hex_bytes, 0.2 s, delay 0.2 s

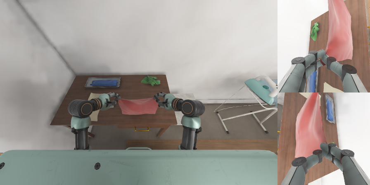R 107 509 308, -48 65 59, 1 -67 74, 0, tips 0 1 143, 12 0 145, -12 7 146. L -144 507 309, 42 68 60, 0 67 -74, 0, tips 0 3 145, 12 -5 147, -12 -5 147. Base. Head 0 55. Camera 1633, -1 82 57, 100 1 0

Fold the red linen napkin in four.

84E80981980A800803FFF8008008008008008008008008007BD7FB7D67F38017FBFF0800800800800800800800800800800ACC802800800
